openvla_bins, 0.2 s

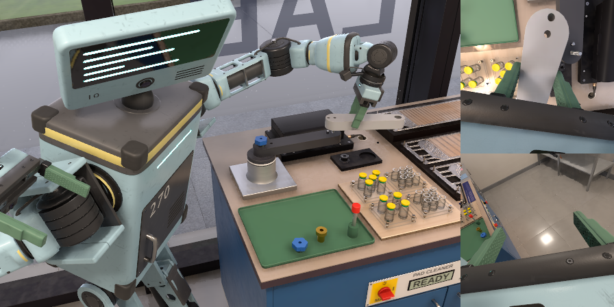R -253 87 668, 90 44 1, -23 49 -84, 110. L 372 -103 1343, -23 82 52, 7 -52 85, 51. Base. Camera 860, -5 -85 -52

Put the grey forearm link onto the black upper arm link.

128 128 128 128 128 128 255 139 127 137 126 95 107 97 128 128 128
